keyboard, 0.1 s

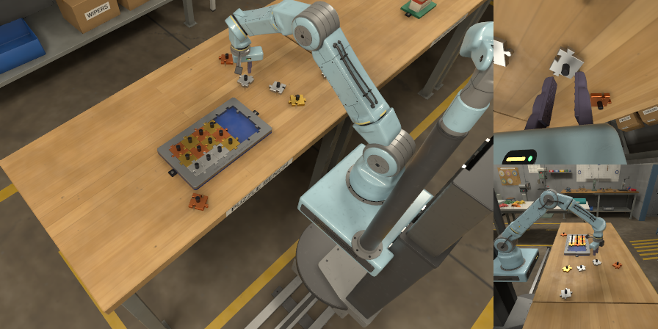R -13 980 1049, 0 100 0, -99 0 -16, 26. Base. Camera 1060, 1 84 55, 100 -1 0

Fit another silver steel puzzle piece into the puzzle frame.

> d3 f3 w4
